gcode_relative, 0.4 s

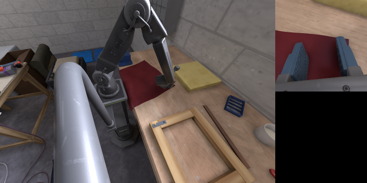R 413 -50 24, 68 37 -64, 48 -88 0, 46. Camera 45 -428 501, 21 60 -78, 95 -33 0

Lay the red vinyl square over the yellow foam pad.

G91 G1 X0.3 Y0.1 Z-0.7 A-0.4 B-0.1 C-0.2 S35.8
